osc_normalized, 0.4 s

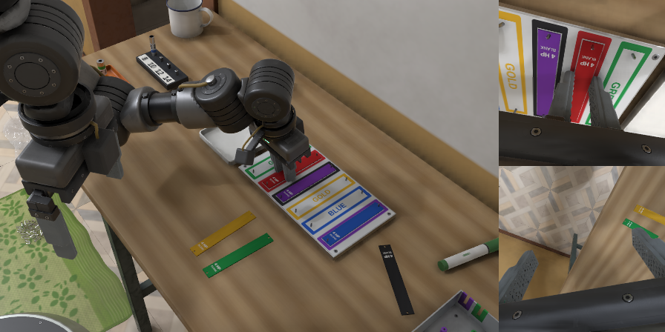R 457 8 274, 0 0 -100, 0 100 0, 110. L 617 356 24, 12 16 -98, -79 61 0, 19. Camera 734 -327 746, -18 67 -72, 97 26 0

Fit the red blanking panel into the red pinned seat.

[0.000, 0.000, 0.000, 0.000, 0.000, 0.000, -1.00, 0.000, 0.000, 0.000, 0.000, 0.000, 0.000, 0.42]
